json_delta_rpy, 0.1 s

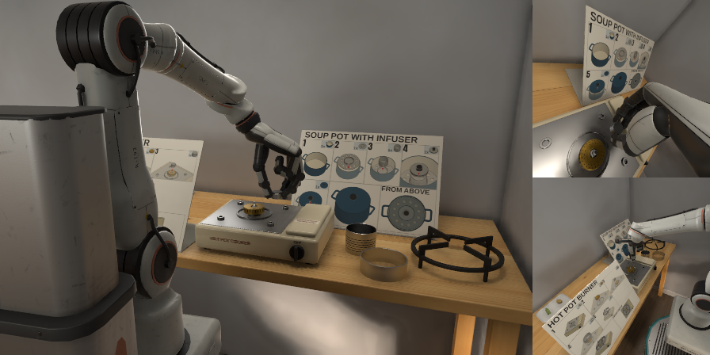R 510 -160 141, 0 -1 -100, 45 -89 1, 19, tips 21 42 177, 34 84 178, 9 82 178, -15 61 79, -31 59 72. Base. Camera -534 -368 451, 94 22 -25, 22 -97 0

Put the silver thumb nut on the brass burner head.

{"arm": {"position": {"x": -2.5, "y": 15.8, "z": 1.6}, "rotation": {"roll": -0.1, "pitch": 0.1, "yaw": 2.1}, "grip": 0.03}}
